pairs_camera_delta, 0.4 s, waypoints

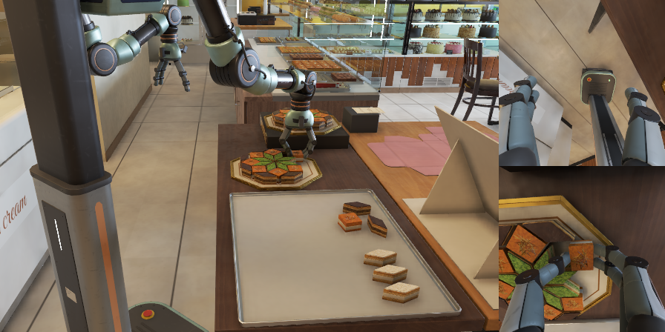R 156 -44 1354, -1 92 40, 100 -1 5, 30, tips 0 -24 145, 12 23 146, -12 23 146. L -277 -294 1499, -1 91 41, 80 25 -55, 126, tips 0 75 145, 12 -74 147, -12 -74 147. Base. Camera 546, 1 -91 -41

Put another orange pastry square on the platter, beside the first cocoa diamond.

R: position x=-2 y=+5 z=+2 rotation rx=+0.0 ry=+0.0 rz=-0.1 grip=-15 thumb thumb_x=+0 thumb_y=+6 thumb_z=-2 index index_x=+0 index_y=-4 index_z=-1 middle middle_x=+0 middle_y=-4 middle_z=-1 | L: position x=+0 y=+0 z=+0 rotation rx=+0.0 ry=+0.0 rz=-0.1 | base forward=+0 left=+0 turn_left=+0.0
